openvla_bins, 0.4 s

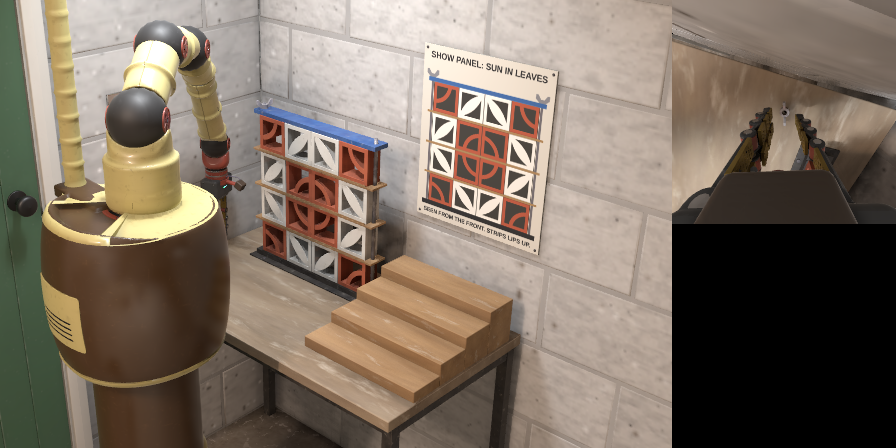R -343 25 2784, -1 91 41, 42 -37 83, 36. Base. Camera 1255, 1 -91 -41

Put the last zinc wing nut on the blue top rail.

128 133 131 128 128 128 70 128 128 128
